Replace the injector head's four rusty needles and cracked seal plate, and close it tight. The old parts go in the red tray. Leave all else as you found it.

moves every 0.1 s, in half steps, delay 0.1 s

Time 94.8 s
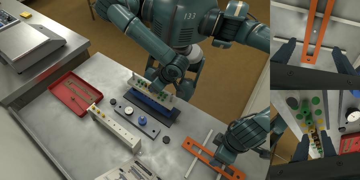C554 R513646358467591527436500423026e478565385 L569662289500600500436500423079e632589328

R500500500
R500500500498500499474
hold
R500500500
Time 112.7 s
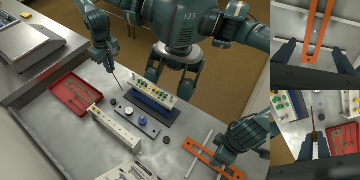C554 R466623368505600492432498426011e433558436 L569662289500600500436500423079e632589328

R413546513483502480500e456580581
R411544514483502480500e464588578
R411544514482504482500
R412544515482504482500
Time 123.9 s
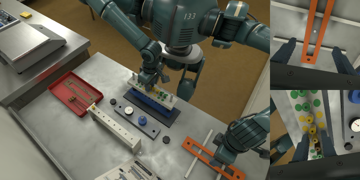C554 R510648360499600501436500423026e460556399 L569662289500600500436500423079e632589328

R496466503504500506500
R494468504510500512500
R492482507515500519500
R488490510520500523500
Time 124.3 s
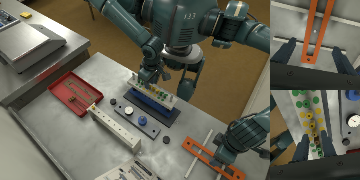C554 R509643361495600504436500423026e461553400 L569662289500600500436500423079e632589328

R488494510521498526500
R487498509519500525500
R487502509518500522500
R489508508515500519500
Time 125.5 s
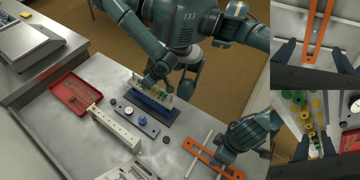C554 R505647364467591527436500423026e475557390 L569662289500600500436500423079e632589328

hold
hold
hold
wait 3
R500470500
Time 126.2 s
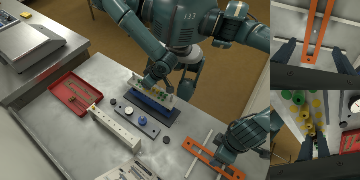C554 R505647364467591527436500423011e475557390 L569662289500600500436500423079e632589328

R500440500e497468523
R498418499e498458532
R499406497
R499400497
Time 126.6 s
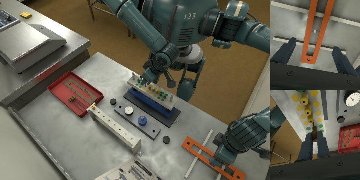C554 R505636364468591526436500423011e474552395 L569662289500600500436500423079e632589328

R496404500500500500500
R480414504494500495500
R461428507486502487500
R439452515481504480500e422482577
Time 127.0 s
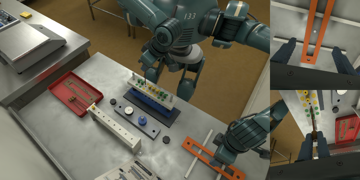C554 R504615364469592525436499423011e471544403 L570662289500600501436500423079e632589328

R424478518478504476500e408498587
R417510519478502476500e400520585
R415538518479502479500e402538581
R415550518481502480500e409550580
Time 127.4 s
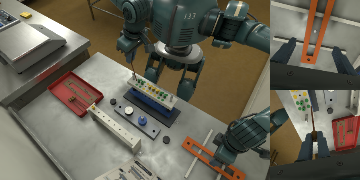C554 R488610368486599510434499424011e451544421 L569662289500600501436500423079e632589328

R416552521481502480500e416560586
R416552521479502479500e422570591
R414550520479504479500e434578594
R414550520479504479500
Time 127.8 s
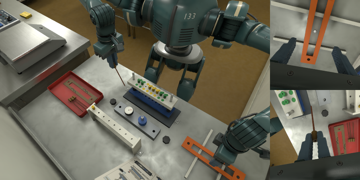C554 R470621372502600495433498426011e433557440 L569662289500600501436500423079e632589328

R415550518481502480500e454600593
R415548518481502480500
R414548520481504480500
R414548520479504479500
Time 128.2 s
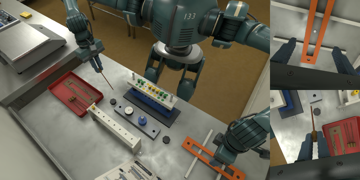C554 R451632376518596480431498427011e423577460 L569662289500600501436500423079e632589328

R414548520479502479500
R417550519481502480500
R422552518481504480500
R433554514480504481500
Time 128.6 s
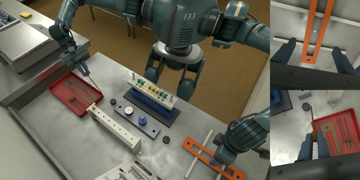C554 R432643381533588466430498429011e423592474 L569662289500600500436500423079e632589328

R446558511482502482500
R458564508484502483500
R469568505484502483500
R478572505484502483500
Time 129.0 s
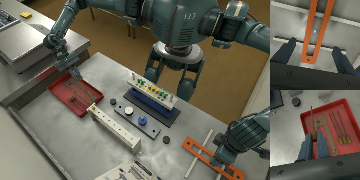C554 R420656384544577453428499431011e423596477 L569662289500600500436500423079e632589328

R483572503484502483500
R486566502485502486500
R488554501488502488500
R493530501493500492500
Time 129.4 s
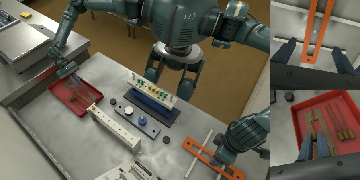C554 R415671384552565444427500432011e422600471 L569662289500600500436500423079e632589328

R497510501496500498510
hold
hold
hold
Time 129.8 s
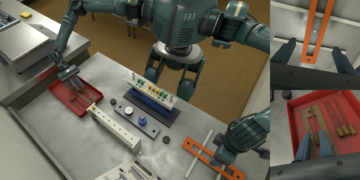C554 R414675385553561442427500432021e421601469 L569662289500600500436500423079e632589328

hold
hold
R500474500506498505500
R498448499512496512500
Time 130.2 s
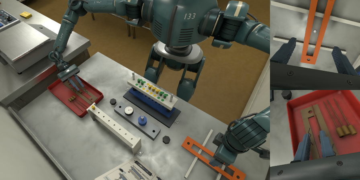C554 R414675385553562443427500432021e421601469 L569662289500600500436500423079e632589328

R502428496515496519500
R508424488519496520500
R519430469521496521500
R533444451523496522503
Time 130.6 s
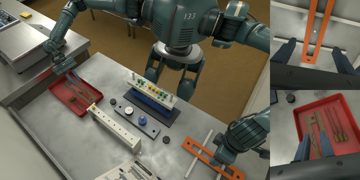C554 R415659383545575452429499430021e422597474 L569662289500600500436500423079e632589328

R542452438522496524500
R546456433520496523504
R547458432521496521500
R547458432521496521500
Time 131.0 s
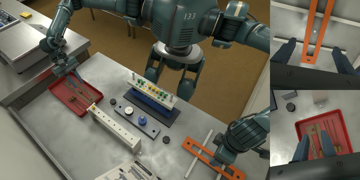C554 R425649369532589467431498428026e420590463 L569662289500600500436500423079e632589328

R547458432521496521500
R547460432520496523500e523436393
R545470431522496524500e533442387
R547480432522496524503e543456385
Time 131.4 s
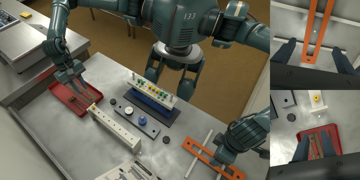C554 R435640354517597482434498425026e423578441 L569662289500600500436500423079e632589328

R547502432521496521500e550474384
R542518436519496520500
R530532457513496515500
R514538480505498507500
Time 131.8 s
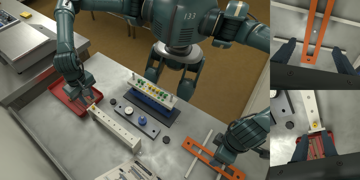C554 R445641340501600498436499423029e433571417 L570662289500600500436500423079e632589328

R503526495
R500510500500500500500
hold
hold
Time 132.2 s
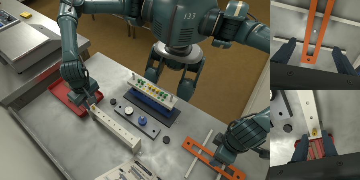C554 R445645339500600499436499423029e436573411 L569662289500600500436500423079e632589328

hold
R500514500
R500528500
R500536500
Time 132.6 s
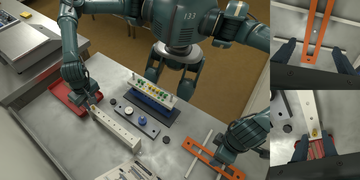C554 R445647339500600499436499423029e436574411 L569662289500600500436500423079e632589328

R500532500
R502520501
hold
hold
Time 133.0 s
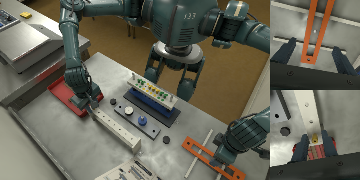C554 R445653339500600499436499423029e435577410 L569662289500600500436500423079e632589328

R500500500500500500471
hold
hold
hold
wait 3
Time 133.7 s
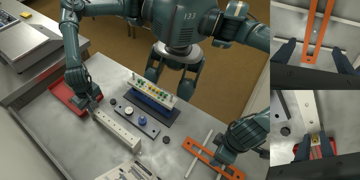C554 R445653339500600499436499423016e435577410 L569662289500600500436500423079e632589328

hold
hold
hold
R498470499
R498440499
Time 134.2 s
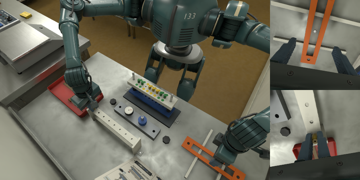C554 R445652339500600500436499423011e435577410 L569662289500600500436500423079e632589328

R498416499
R500408500e513458511
R500402500e515456510
R504406500e515460510
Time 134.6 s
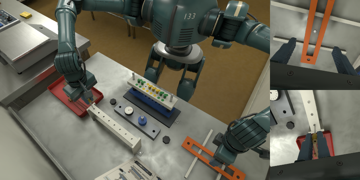C554 R445634339500600499436499423011e437570413 L569662289500600501436500423079e632589328

R530430512
R559456525
R582474533
R595482538
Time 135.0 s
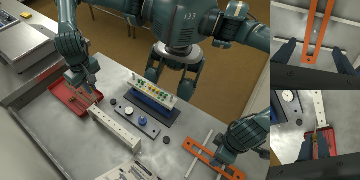C554 R454620343500600499436499423011e439562416 L569662289500600500436500423079e632589328

R598486541
R600486540
R600488540e526466502
R599488540
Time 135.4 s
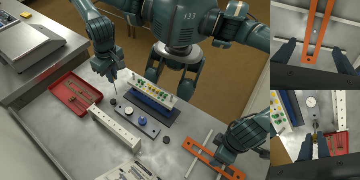C554 R476617351500600499436499423011e442556418 L569662289500600501436500423079e632589328

R598486541
R596488540
R589494537
R576502531
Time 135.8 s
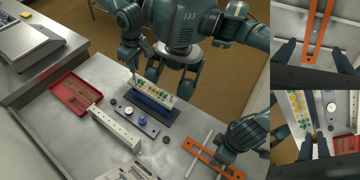C554 R497615360500600499436499423011e448549417 L569662289500600500436500423079e632589328

R548516519e524488487
R521528508
R505522503
hold
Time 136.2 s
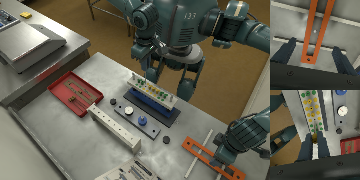C554 R506619364500600500436500423011e453546414 L569662289500600500436500423079e632589328

hold
hold
R501504498502500501500
R501510498
R501516498
